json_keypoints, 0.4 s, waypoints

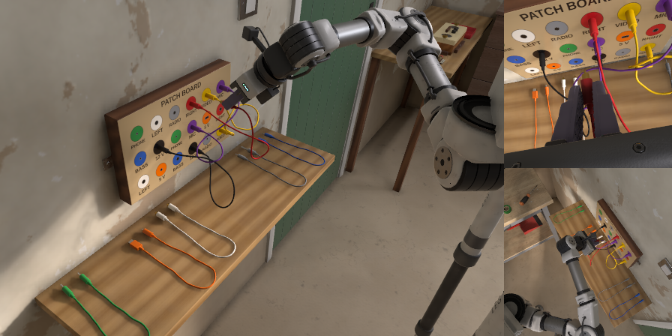R 730 -6 1173, 66 -14 -74, -20 -98 0, 12. Base. Camera 417 737 1608, 26 -75 -61, -93 -36 5
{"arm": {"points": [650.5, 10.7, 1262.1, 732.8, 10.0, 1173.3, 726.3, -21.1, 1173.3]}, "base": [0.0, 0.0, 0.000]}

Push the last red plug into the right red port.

{"arm": {"points": [614.4, -126.6, 1253.4, 695.2, -135.2, 1164.5, 690.6, -154.7, 1164.5]}}
